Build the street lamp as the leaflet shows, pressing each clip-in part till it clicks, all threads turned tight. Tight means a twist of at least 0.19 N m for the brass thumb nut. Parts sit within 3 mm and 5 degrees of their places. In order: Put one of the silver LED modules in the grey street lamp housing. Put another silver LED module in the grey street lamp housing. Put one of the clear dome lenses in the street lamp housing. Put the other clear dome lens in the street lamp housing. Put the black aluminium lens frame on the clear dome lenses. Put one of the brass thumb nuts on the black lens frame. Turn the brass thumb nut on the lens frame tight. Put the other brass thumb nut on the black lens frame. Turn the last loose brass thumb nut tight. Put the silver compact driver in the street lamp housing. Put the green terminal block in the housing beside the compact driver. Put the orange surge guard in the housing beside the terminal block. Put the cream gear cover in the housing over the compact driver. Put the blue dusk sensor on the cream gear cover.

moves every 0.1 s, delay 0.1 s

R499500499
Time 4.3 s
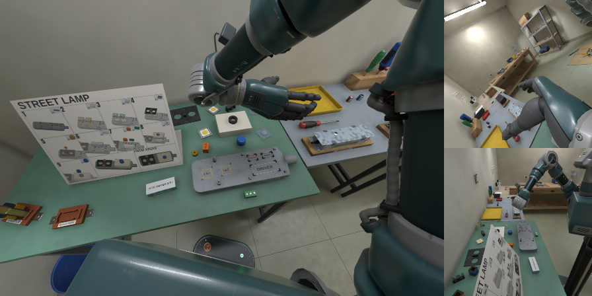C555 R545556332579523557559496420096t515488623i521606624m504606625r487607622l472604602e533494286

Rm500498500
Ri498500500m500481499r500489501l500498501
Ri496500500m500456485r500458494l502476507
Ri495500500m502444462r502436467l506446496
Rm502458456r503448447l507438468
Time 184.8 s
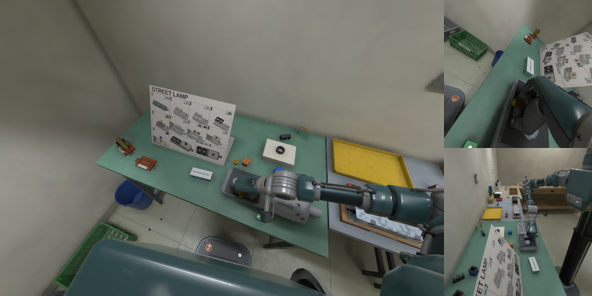C555 R520654297499600500410499544011t515529606i517565608m507545563r490543556l478541551e614575261

R500500499500509500500
R499500499500498500500
hold
hold
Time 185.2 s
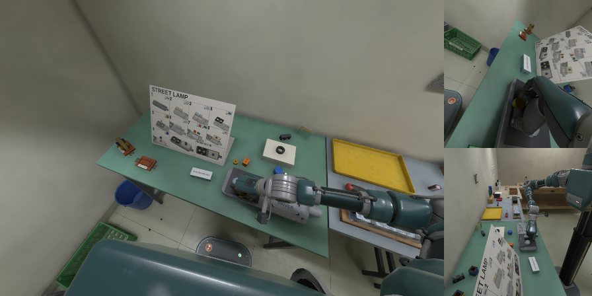C555 R519654297498600500413498550011t516529606i517565608m507545563r490543556l478541551e614578259

hold
hold
R499500498500503500500
R499500499500505500500
hold
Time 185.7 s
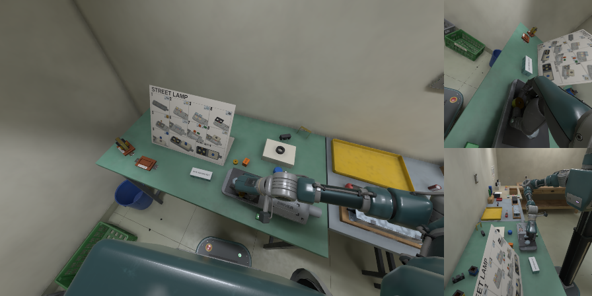C555 R519654297498600500412498547011t516529606i517564608m507545563r490543556l478541551e614577259

R499500499500502500500
hold
hold
R499500499500503500500
R499500499500505500500
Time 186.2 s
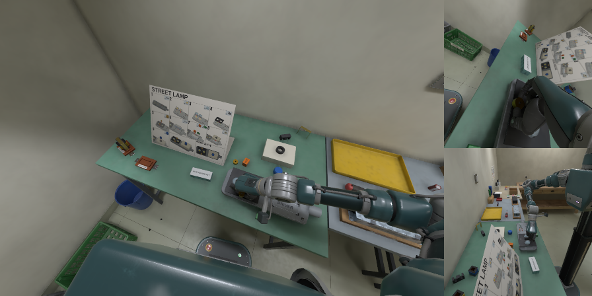C555 R519654297498600500414498551011t516529606i517565608m507545563r490543556l478541551e614578259

R499500499500505500500
hold
hold
R499500499500503499500
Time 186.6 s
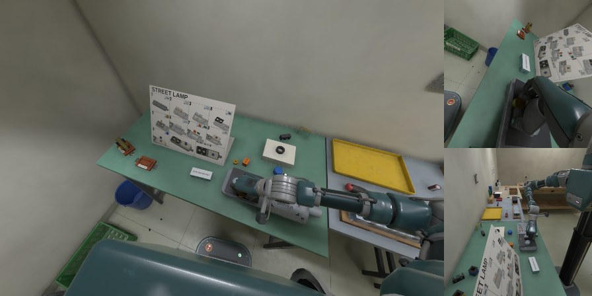C555 R519654297498600500416498555011t515529606i518565608m507545563r490543556l478541551e614579258

R499500499500505499500
hold
R500500499500503500500t507514493
hold
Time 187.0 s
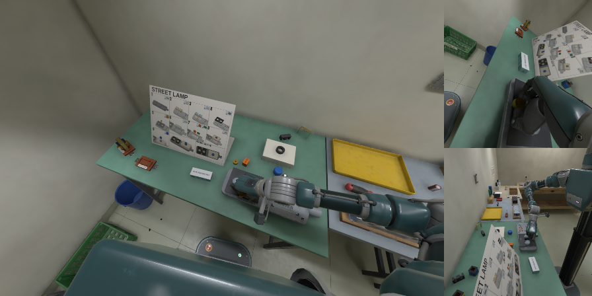C555 R519654297498600500418499558011t515529606i518565608m507545563r490543556l478541551e614580257

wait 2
Rt503507497i501491496
Rt499500500i500499500
Rt500499500i500501500
R499500499t500498500i500502500
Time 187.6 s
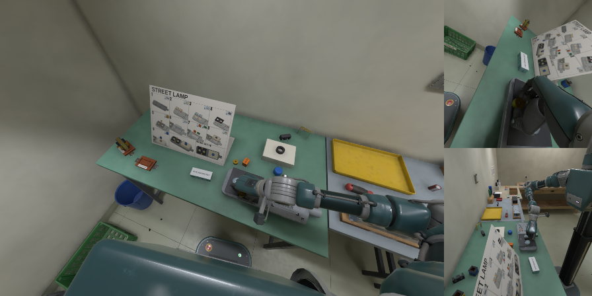C555 R519654297498600500419499558011t515529607i518565608m507545563r490543556l478541551e614581257

Rt500497500i500502500
Rt500496500i500503500
Rt500495500i499507499m500499504r500499502l500499501
Rt501496500i499505499m500498507r500498506l501498505
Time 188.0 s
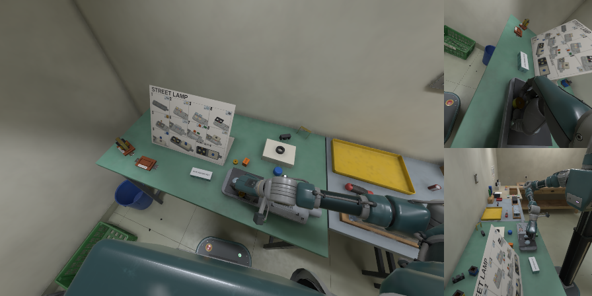C555 R519654297498600500419499559017t515525607i518568609m507545563r490543556l478541551e614581257

Rm500498508r500499505
Rt502499500m500500506
Rm500501504r500500502l500500502
Rm500501503r500500502l500500502
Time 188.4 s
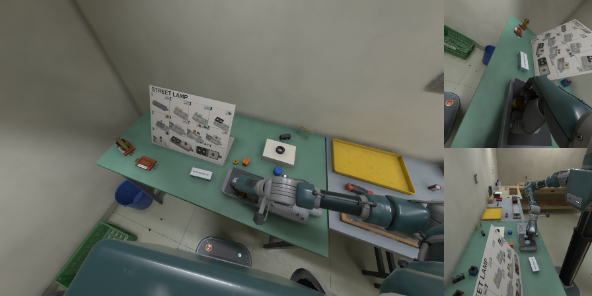C555 R519654297498600500419499559021t516522606i517572608m507543572r490541562l479539556e614581257

Rr500500502
Rr500500502l500500502
Rr500500502
R499498500t500499500i500501500
R499491502r500499501l501500501
R499484506t500499500r500499501
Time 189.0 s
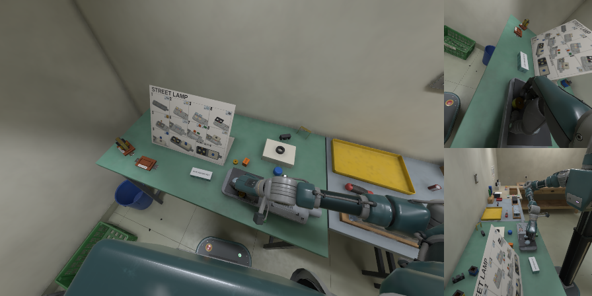C555 R519653297498600500419499559022t517521606i517573608m507544574r490541565l478539559e614581257

R499479518501503500500
R499478531501508500500
R499483543500511500500e493493520
R498490548500512500500e489496524
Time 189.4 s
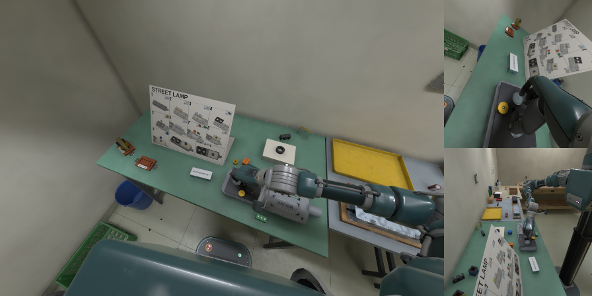C555 R519646306498600501423498564023t517521606i517573608m507544574r490540566l479539559e614578260

R499497551500512500500e487500524
R499501550501512500500e485504522
R499507549501512500500e483508521
R499511546501512500500e482510520
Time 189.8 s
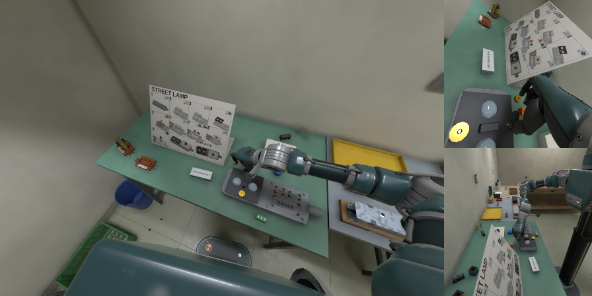C555 R519645326498600501435498576023t517521606i517573608m507544574r490540566l479539559e608577269

R499517538501511499500e483512516
R499518529501509499500
R499517517
R499514508501502500500
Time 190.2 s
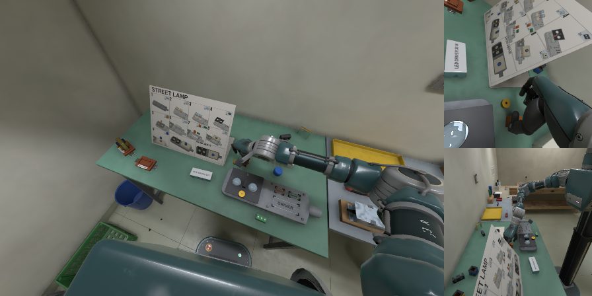C555 R519652341499600501446499584023t517521606i517573608m507544574r490540566l479539559e601582276

R499509501
hold
R499500499
hold
hold
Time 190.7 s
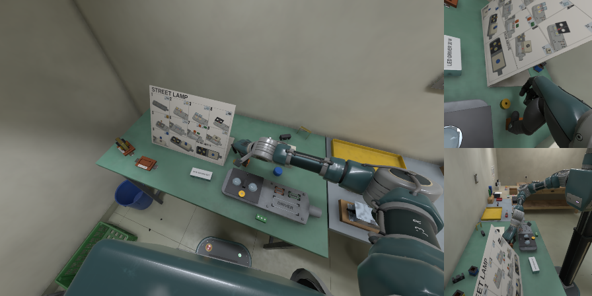C555 R519655342499600502447498584023t517521606i517573608m507544574r490540566l479539559e600584277

R498501499
R497503498
R496504498
R496505498
R496505498
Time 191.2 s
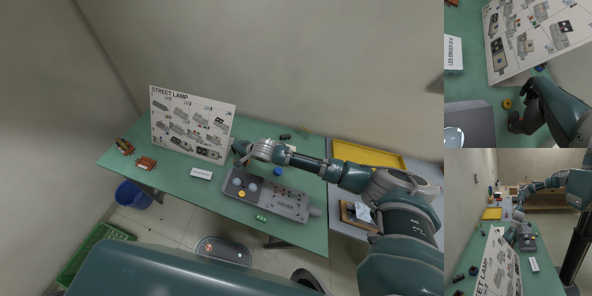C555 R519656342499600502447498584023t517521606i517573608m507544574r490540566l479539559e599585277

R496505498
R496505498
R497506499500501500500
R497506499
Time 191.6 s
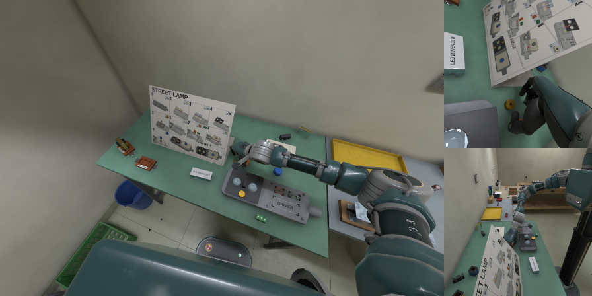C555 R517658341499600502447498584023t517521606i517573608m507544574r490540566l479539559e598587277

R497506499
R497505498
R498505498
R498505498
